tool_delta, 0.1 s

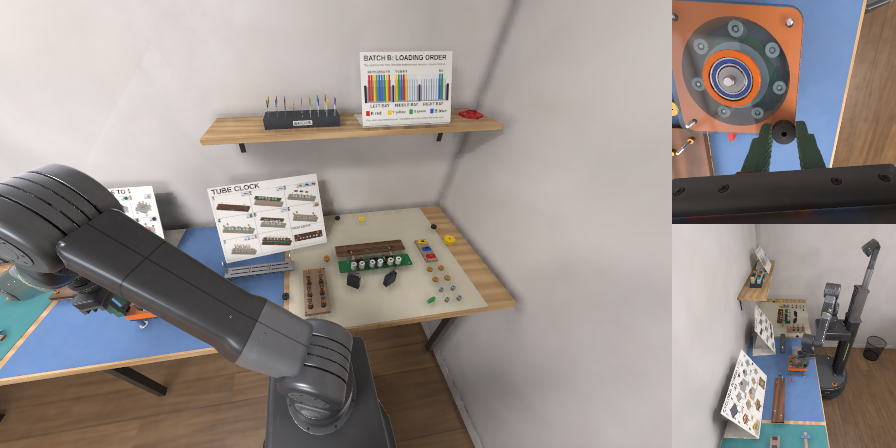R -616 612 327, -1 100 -1, 28 -1 -96, 25. Base. Head -9 41. Camera 723, 0 66 75, 100 0 0

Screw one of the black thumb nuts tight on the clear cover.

R500500500500500500514 B500500500
